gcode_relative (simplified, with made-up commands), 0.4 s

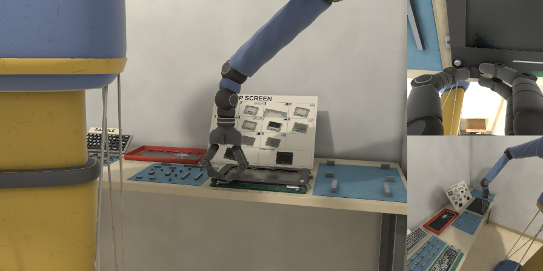R 410 -526 16, -5 2 -100, -39 -92 0, 16, tips 0 -21 159, 15 17 160, -15 17 160. Base. Camera -1107 -268 442, 98 -12 -18, -12 -99 0

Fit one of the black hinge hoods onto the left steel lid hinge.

G91 G1 X0.7 Y0.4 Z-3.5 A0.0 B0.0 C0.0 S1.2
